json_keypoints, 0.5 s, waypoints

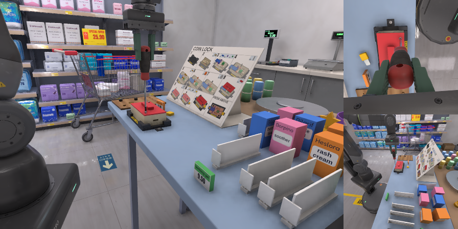R 379 186 232, 0 -1 -100, -91 -41 0, 31. Base. Camera 370 -440 266, 14 93 -33, 99 -14 3
{"arm": {"points": [379.2, 187.4, 351.6, 402.8, 196.2, 231.5, 356.1, 175.3, 231.7]}, "base": [0.0, 0.0, 0.000]}

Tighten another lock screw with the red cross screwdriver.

{"arm": {"points": [379.1, 186.5, 346.4, 384.9, 194.8, 226.4, 375.1, 177.3, 226.4]}, "base": [-0.3, 0.2, 0.000]}
